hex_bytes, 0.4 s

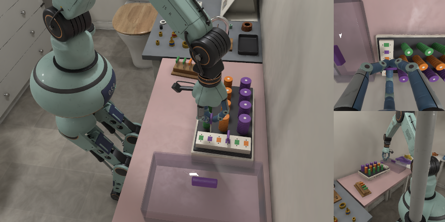R 83 654 564, 3 100 0, 67 -2 74, 4, tips 0 -6 145, 6 3 145, -14 8 145. Base. Camera 814, -5 74 67, 100 7 0

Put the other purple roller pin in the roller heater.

7BA7A090B800800800FFF800800800800800800800800800800800800
